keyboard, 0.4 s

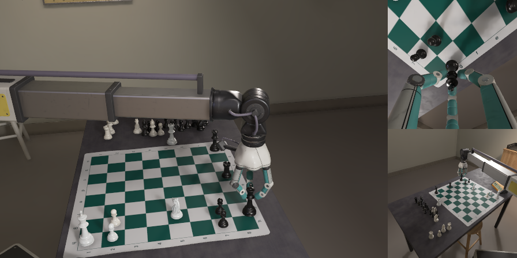R 137 620 868, 0 100 0, 89 0 45, 24, tips 0 -21 147, 18 10 147, -17 10 147. Camera 690, -1 45 90, 100 2 0

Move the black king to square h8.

> x24 thumb 0 6 0 index -5 -3 0 middle 5 -3 0
